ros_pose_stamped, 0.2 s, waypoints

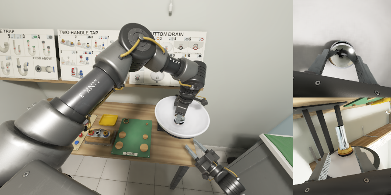R 492 -92 893, 62 79 0, -79 62 0, 56. L 564 2 1004, 0 1 -100, -99 15 1, 59. Base. Head 21 40. Camera 129 31 1470, 72 28 -64, 36 -93 0
right_pose: {position: {x: 0.4922, y: -0.0921, z: 0.8933}, orientation: {x: -0.310, y: 0.637, z: 0.309, w: 0.635}}
right_gripper: {position: 0.0555}
left_pose: {position: {x: 0.5644, y: 0.0023, z: 1.0040}, orientation: {x: -0.653, y: 0.757, z: 0.004, w: 0.001}}
left_gripper: {position: 0.0589}
base: {forward: 0.0000, left: 0.0000, turn_left: 0.000}
head: {pan: 0.370, tilt: 0.691}

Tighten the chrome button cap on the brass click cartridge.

right_pose: {position: {x: 0.4924, y: -0.0920, z: 0.8932}, orientation: {x: -0.310, y: 0.637, z: 0.309, w: 0.635}}
left_pose: {position: {x: 0.5646, y: 0.0021, z: 1.0039}, orientation: {x: -0.642, y: 0.767, z: 0.004, w: 0.001}}
left_gripper: {position: 0.0799}
head: {pan: 0.369, tilt: 0.691}
